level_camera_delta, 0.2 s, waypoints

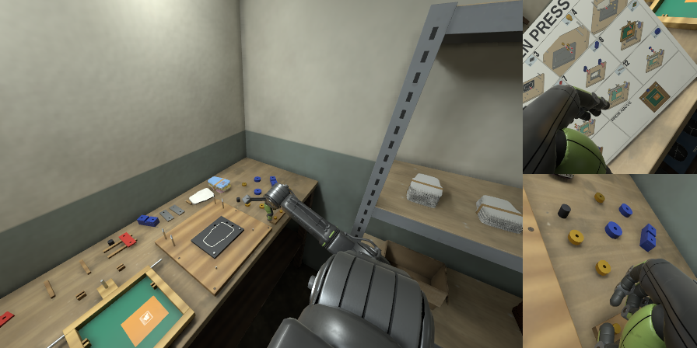R 29 571 603, 0 100 5, -8 -5 99, 11, tips 17 29 107, 18 66 108, 6 44 74, -10 40 66, -22 39 60. L -460 449 -199, 1 100 0, 49 0 -87, 96, tips 15 12 123, 21 -106 124, 4 -106 125, -13 -107 122, -28 -104 102. Base. Head -54 31. Camera 1418, 0 52 85, 100 0 0

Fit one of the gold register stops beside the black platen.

R521503510501511500501t500500499i500499500m500500500r500500499l500500500 L500500500500500500500 B500500500
